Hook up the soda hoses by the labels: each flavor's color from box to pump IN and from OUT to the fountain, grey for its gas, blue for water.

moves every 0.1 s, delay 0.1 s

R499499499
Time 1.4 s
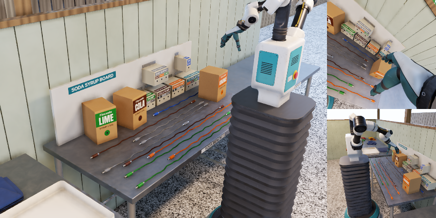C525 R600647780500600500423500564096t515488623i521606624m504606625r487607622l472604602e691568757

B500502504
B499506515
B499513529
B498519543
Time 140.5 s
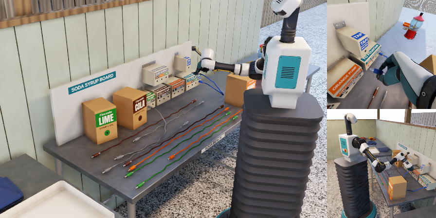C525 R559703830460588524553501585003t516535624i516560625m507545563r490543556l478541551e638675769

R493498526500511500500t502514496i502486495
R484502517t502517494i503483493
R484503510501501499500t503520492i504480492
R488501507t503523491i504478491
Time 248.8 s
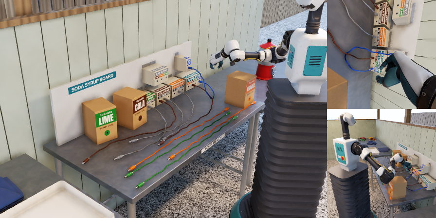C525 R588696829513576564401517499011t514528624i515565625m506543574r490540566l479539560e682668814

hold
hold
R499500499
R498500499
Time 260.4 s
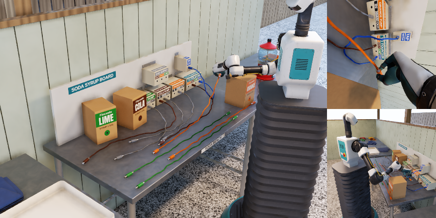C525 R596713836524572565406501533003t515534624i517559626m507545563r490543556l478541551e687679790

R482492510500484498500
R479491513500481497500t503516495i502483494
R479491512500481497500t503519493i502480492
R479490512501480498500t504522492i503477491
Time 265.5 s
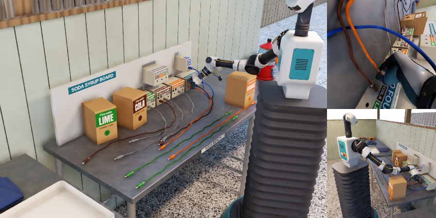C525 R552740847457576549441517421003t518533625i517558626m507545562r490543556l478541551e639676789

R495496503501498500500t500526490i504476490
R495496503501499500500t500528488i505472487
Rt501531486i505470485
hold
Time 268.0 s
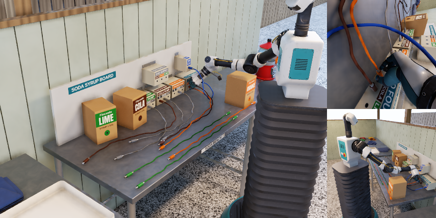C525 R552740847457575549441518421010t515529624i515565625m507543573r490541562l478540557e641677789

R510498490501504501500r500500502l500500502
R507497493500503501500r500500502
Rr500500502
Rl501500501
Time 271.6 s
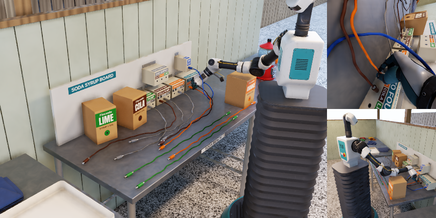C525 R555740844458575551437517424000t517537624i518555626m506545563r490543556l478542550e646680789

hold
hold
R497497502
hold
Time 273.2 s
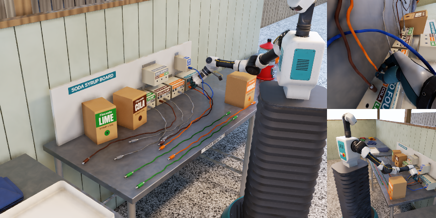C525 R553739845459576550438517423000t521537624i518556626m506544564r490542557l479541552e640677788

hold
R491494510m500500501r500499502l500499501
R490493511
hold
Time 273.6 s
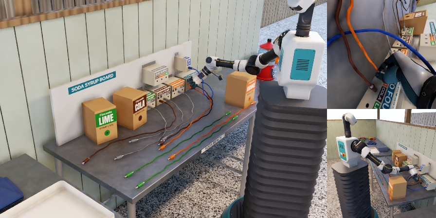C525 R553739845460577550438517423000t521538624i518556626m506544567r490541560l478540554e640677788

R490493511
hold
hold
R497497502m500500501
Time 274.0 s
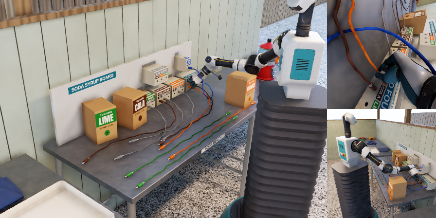C525 R552738846459577550438517423000t520537625i518555626m506544567r490541560l478540554e639676789

R502498497t495505498i499496498m500500502r500500501l501500501
R502498496t495497499i498503499m500499505r500500502l501500504
R501497497t496493500i498509500m500500506l500499504
R502492497t497492500i498510501m500500502r500500502l500499504
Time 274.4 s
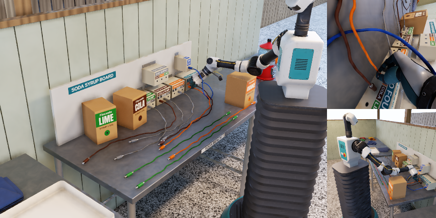C525 R552738846458575551437517424002t516534624i516558625m506543572r490541562l479539557e644679789

R506487497t498493500i499508501m500500502r500500502l500500502
R517477504t500497500i500503500r500500502
R526468512r500500502
R528462517t500501500
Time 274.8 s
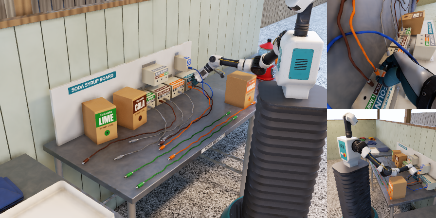C525 R558730848459575552437518424011t515528625i515565625m506543574r490541565l479539559e654677794

R525460518500501500500r500499501
R518464512500507500500
R512472504499513500500
R510477497500517500500
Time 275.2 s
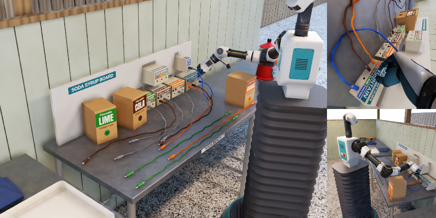C525 R567716853464575555430518431011t515529624i515565625m506543574r490540566l479539559e666667802

R510480492500518500500
R510484487500519500500
R510487484500519500500
R511489481500519501500
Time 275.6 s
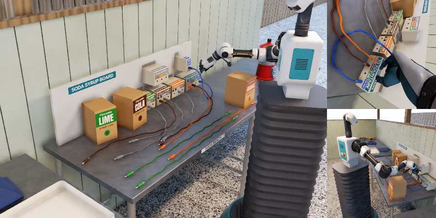C525 R572709849480575563414518452011t515529624i515565625m506543574r490540566l479539559e675663804

R511491480500519501500
R510491480500519500500
R510491481500519500500
R509492481500519500500
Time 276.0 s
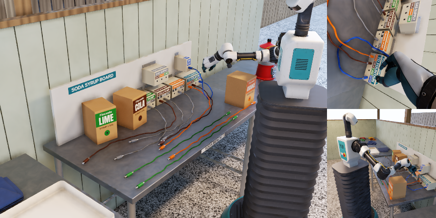C525 R577706841498575566404517477011t515529624i515565625m506543574r490540566l479539559e679666802

R510492481500519500500
R510491481500519500500
R511490482500518500500
R514483482500511500500
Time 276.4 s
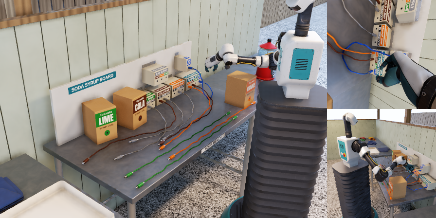C525 R582703834515575564401517504011t515529624i515565625m506543574r490540566l479539559e676676795

R518476483
R513482488500501499500
R505493494
hold
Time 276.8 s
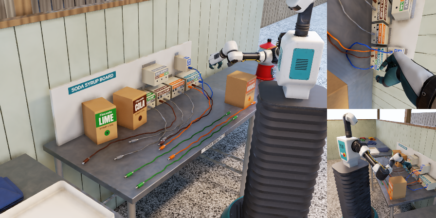C525 R588696829518575563402517508011t515529624i515565625m506543574r490540566l479539559e681665802

hold
hold
hold
hold
R498499499
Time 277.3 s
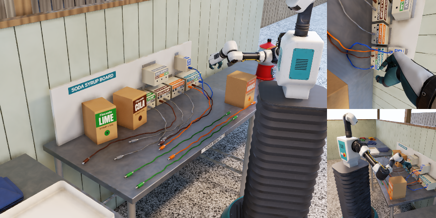C525 R588696829518575563402517508011t515529624i515565625m506543574r490540566l479539559e681665802

hold
hold
hold
B500502503
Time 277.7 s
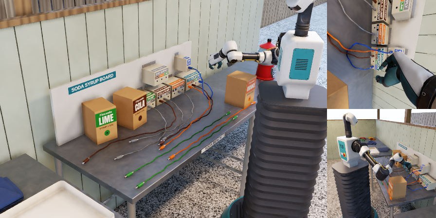C525 R587696829518575563402517508011t515529624i515565625m506543574r490540566l479539559e680667802

B498511513
B495525529
B493539544
B492547552
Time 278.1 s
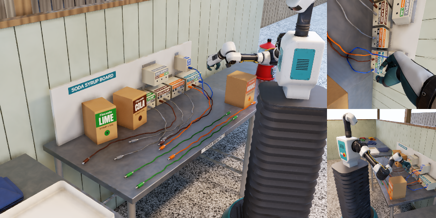C525 R579697819515576564402517502011t515529624i515565625m506543574r490540566l479539559e671667792

B491549555
B491545552
B493536542
B496523527
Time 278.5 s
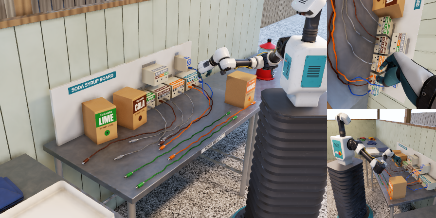C525 R560696780504575566402517487011t515529624i515565625m506543574r490540566l479539559e656667773

B498509511
hold
hold
hold
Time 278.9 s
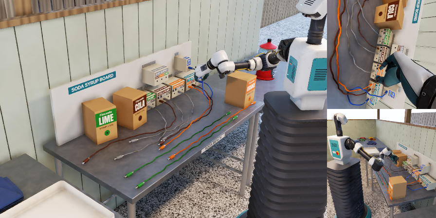C525 R557697775502575566403517484011t515529624i515565625m506543574r490540566l479539559e655666771

hold
hold
hold
hold
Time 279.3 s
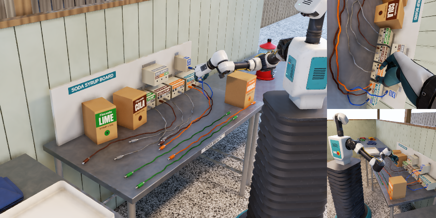C525 R558696774502575566403517484011t515529624i515565625m506543574r490540566l479539559e654667771

hold
R512509498501507501500
R524518495501514503500
R530522494502517504500
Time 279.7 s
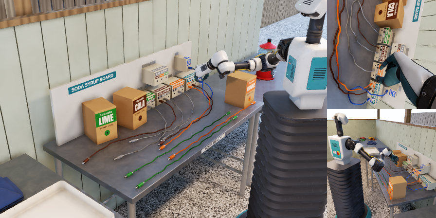C525 R561699774506575566402516490011t515529624i515565625m506543574r490540566l479539559e658672768

R531522495502518504500
R530523495502518503500
R529522496502518503500
R529522496502518503500
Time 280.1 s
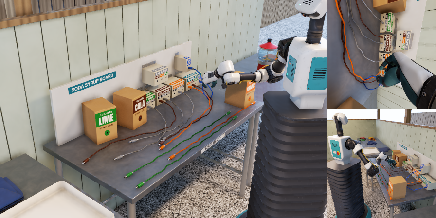C525 R574709772519574565402510516011t515529624i515565625m506543574r490540566l479539559e666685755

R530523496502517503500
R530523496502517503500
R530523496502518503500
R528524496502517503500
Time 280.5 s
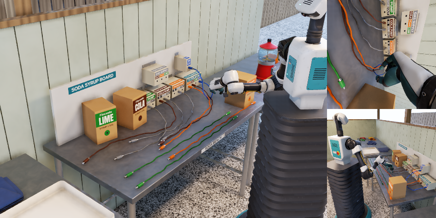C525 R586718771530574561408506538011t515529624i515565625m506543574r490540566l479539559e672691747

R526526497502517503500
R521527498502517503500
R517528498502516503500
R511525498501510502500
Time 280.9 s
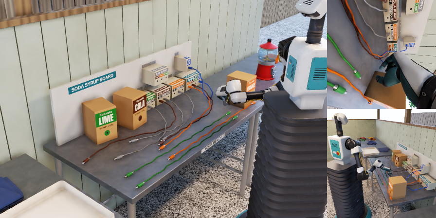C525 R599731770542574553422499563011t515529624i515565625m506543574r490540566l479539559e677697734

R506521499500505501500
R503516499500502500500
R501512499
R500506499
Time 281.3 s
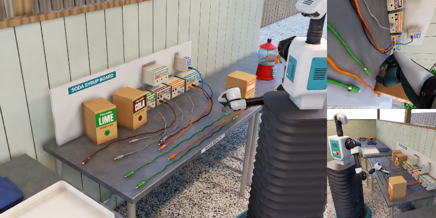C525 R602740770545574550427498569011t515529624i515565625m506543574r490540566l479539559e678699730

hold
hold
hold
R499507498500499500500t500503499i500497499
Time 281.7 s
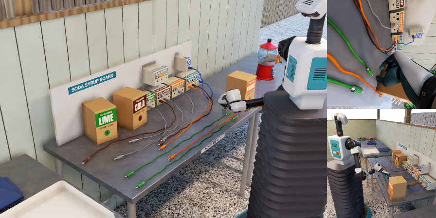C525 R602741770545574550427498568011t515529624i515565625m506543574r490540566l479539559e678699730

R499515497500497500500t501508498i501493498m500500498r500501499l500500499
R500516497t500503499i500498499m499500500r500501500l500499500
R500513498t501506499i501495499m500500499r500500499l500500499
R500510499500499501500t501509498i501492498m500500497r500500497l501500497
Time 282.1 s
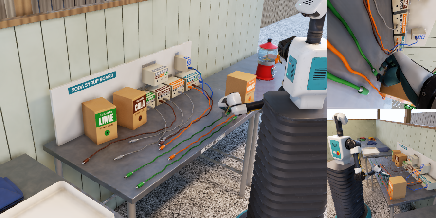C525 R602748769543574551425498567003t515534623i516561624m506543573r490541565l479539559e678700727

R500508499t501510497i501491497
R500506499t499493502i498506502m500500502r500500502l500500502
R500506499t500490503i499509503m500500502r500500502l500500502
R500506499t501488503i498509503m500500502
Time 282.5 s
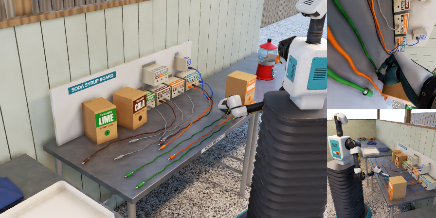C525 R602750769542575552425497566001t514536623i516560624m506543572r490540564l479539558e679700727

R499504500m500500501r500500501l500500501
Rt501498500i499500500
R501501499t502499500i500498499
Rt503499500
hold
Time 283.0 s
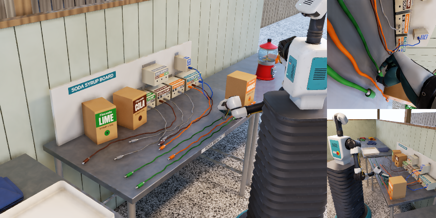C525 R602751769542575552425497566010t513529624i515565626m506543574r490540566l479539560e678700726

Rt503504501i501494500
Rt502504500i501495500
Rt502505500i501494500
Rt502507500i501493500
hold
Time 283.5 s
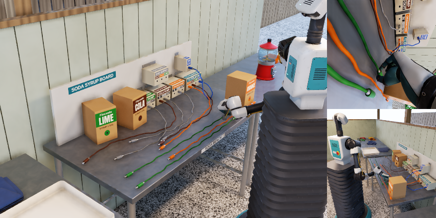C525 R602751769542575552425497566006t513531625i515562626m506543574r490540566l479539560e678700726

Rt502505499i501492498
Rt503516494i503482493m500500498r500500498l500500498
Rt504526488i505472486m500500497r500500497l501500497
Rt505530486i506469484m500500497
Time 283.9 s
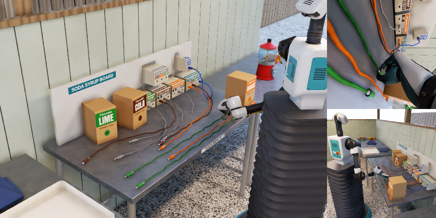C525 R602751769542575552425497566003t514533625i515560627m506543574r490540565l479539559e678700726

Rt504530487i506468484m500500497r500500497l501501497
Rt504529488m500500497r500500497
Rm500500497l500500498
Rm500500497r499500497l500500498
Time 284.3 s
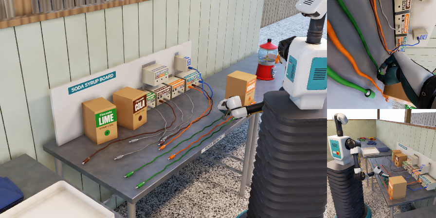C525 R602751769542574552425496566001t513535624i516559626m507544569r491540561l479540555e678700726

R500499499
R497484500t505529487m500500497r500501497l500501498
R491468503500500499500
R483461506500497499500t505522492i504475490m500500497r500501498l500501498
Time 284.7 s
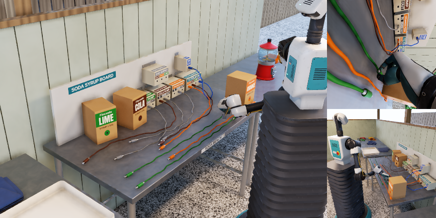C525 R601747770542575551425497566001t513535624i516559626m507544566r490541558l479540553e678700727

R476462508500495499500t504514496i502484494m500500497l500501498
R473466510500493499500m500501498r499501499
R471468511500491499500t503515495l500501499
R471469511500489499500t502516495r500502499
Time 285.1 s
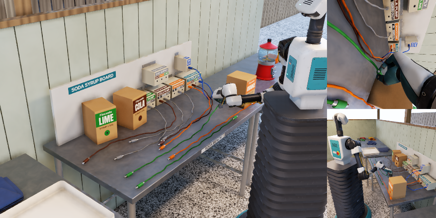C525 R589731775538574555419499558003t515533625i516558626m507545563r490542556l478542551e670696738

R469468511501489499500
R470470511501490499500
R470469511500490499500
R471469511500489499500
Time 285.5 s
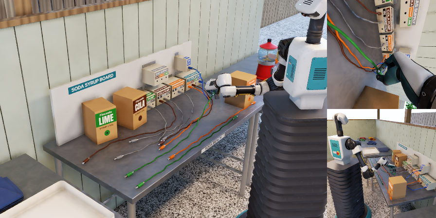C525 R578720779531573560411499546003t515533625i516558626m507545563r490543556l478542551e664693745

R470469511500489499500
R471469511500490499500
R473471510500490500500
R483482506
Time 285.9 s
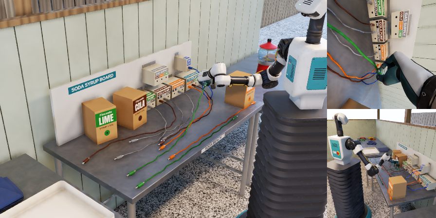C525 R564706785521573565405501530003t515533625i516558626m507545563r490543556l478542551e654684756

R494492501
hold
hold
hold
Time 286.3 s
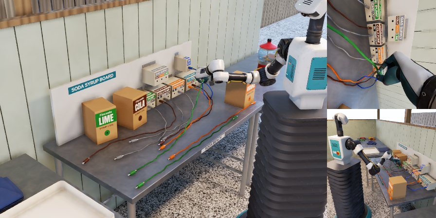C525 R562704786520573565404501529003t515533625i516558626m507545563r490543556l478542551e653683757

R500499499
hold
B499499500
B497496500
B494492501
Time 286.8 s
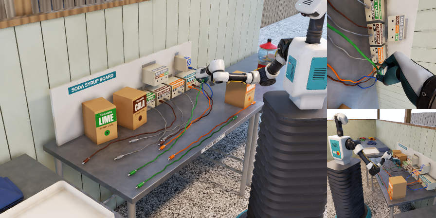C525 R562704786520573565404501529003t515533625i516558626m507545563r490543556l478542551e653683758

B491487501
B488483501
B485479501
B482476502
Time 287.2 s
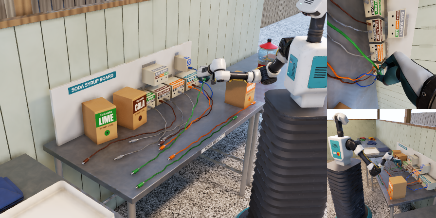C525 R565704792520573565404501528003t515533625i516558626m507545563r490543556l478542551e656683763

B480473503
B479471503
Rt500516495i502485495 B477469502
B476467502
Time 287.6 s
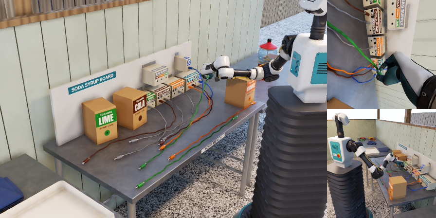C525 R573704806519573565404501528003t514533625i516558626m507545563r490543556l478542551e665683778

B475466503
B475466503
B474466502
B475466502
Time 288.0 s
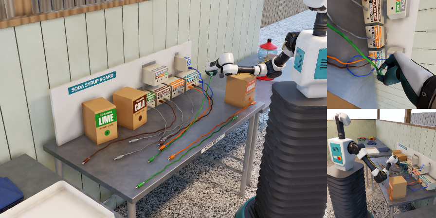C525 R581704820519573566404501527003t513534625i516559626m507545563r490543556l478542551e671683790

B477468503
Rt503516495 B478469503
B479472502
B481475502
